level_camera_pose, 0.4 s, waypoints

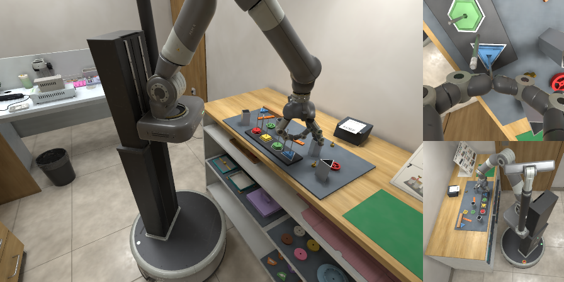R 326 495 706, 7 100 0, 100 -7 -2, 0, tips 0 -14 157, 30 95 176, 0 8 160, -30 95 176. Base. Camera 605, -1 58 82, 100 2 0
R582624426507600500600493498000t500500500i500500500m500500500r500500500 B500500500

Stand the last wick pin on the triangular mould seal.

R582624427507600500600493498004t500497500m500503500
